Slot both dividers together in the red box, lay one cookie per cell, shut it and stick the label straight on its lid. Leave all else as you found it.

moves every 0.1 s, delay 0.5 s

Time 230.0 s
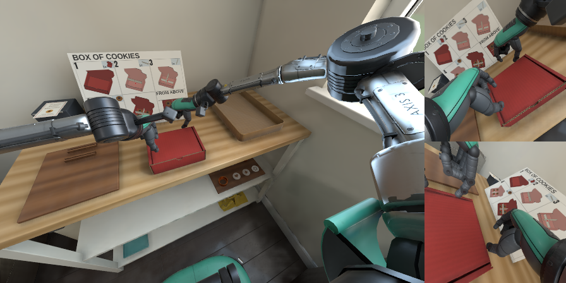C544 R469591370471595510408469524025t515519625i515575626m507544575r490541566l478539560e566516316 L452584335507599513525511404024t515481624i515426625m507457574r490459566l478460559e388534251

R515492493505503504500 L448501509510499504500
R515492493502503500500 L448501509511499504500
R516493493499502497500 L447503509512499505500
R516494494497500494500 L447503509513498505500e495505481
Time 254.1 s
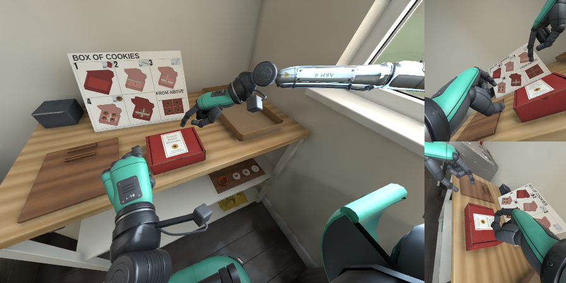C544 R498567340479598504404479517000t533578595i529610621m505540564r490538559l478538555e604516295 L460575305469562572531578446029t515484625i515422626m506457574r490460566l479462559e413598219

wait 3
Rt499499502i499500500
Rt498485515i497499501m500498511r500499503l500499501
Rt493453531i495498502m500511540r500497525l502495512
Rt488427527i494497502m499542556r498525557l500506540
Rt486431513i495497502m499565545r497556557l495541551
Rt488455499m499554519r498568532l493566533
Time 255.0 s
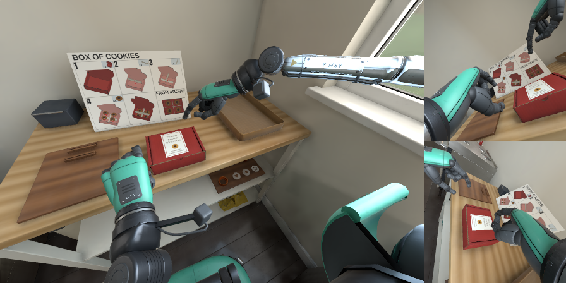C544 R499564341480598504404479517000t533578595i529610621m505540564r490538559l478538555e604516295 L460575305469562572531578447029t515484625i515422626m506457574r490460566l479462559e413598219

Rt493478496l496552508
Rm500509499r500519498l498525495
Rr500507499l499511495
Rm500502500l499508496
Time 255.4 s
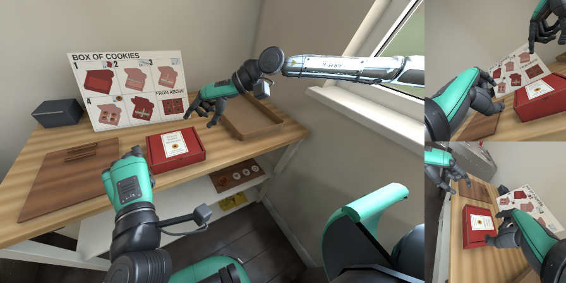C544 R499564341480598504404479517068t522510627i522607624m504577623r488560616l478545598e604516295 L460575305469562572531578447029t515484625i515422626m506457574r490460566l479462559e413598219

hold
hold
hold
hold
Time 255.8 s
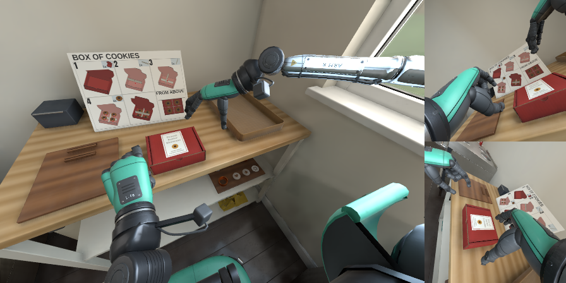C544 R499564341480598504404479517096t515488623i521605625m504605625r488605622l473600605e604516295 L460575305469562572531578447029t515484625i515422626m506457574r490460566l479462559e413598219

hold
hold
hold
hold
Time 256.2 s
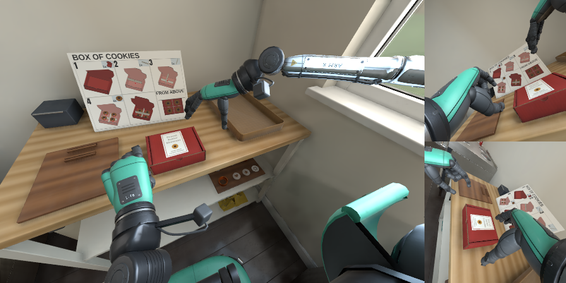C544 R499564341480598504404479517096t515488623i521605625m504606626r488607622l472605602e604516295 L460575305469562572531578447029t515484625i515422626m506457574r490460566l479462559e413598219

hold
hold
hold
hold
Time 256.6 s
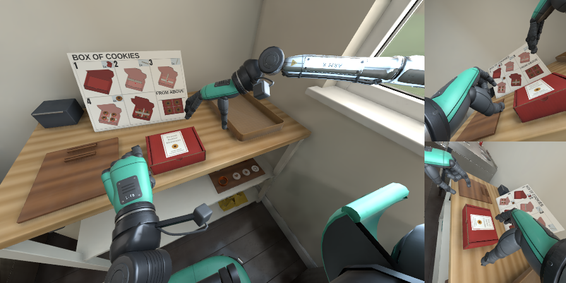C544 R499564341480598504404479517096t515488623i521605625m504606626r488607622l472605602e604516295 L460575305469562572531578447029t515484625i515422626m506457574r490460566l479462559e413598219

hold
hold
hold
hold
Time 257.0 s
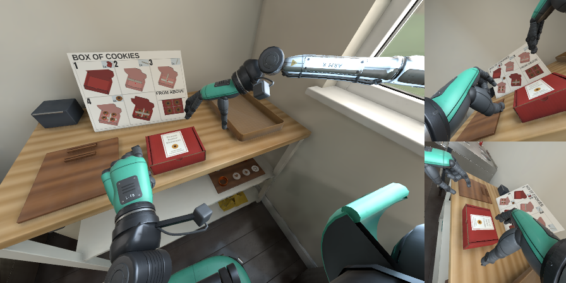C544 R499564341480598504404479517096t515488623i521605625m504606626r488607622l472605602e604516295 L460575305469562572531578447029t515484625i515422626m506457574r490460566l479462559e413598219

done
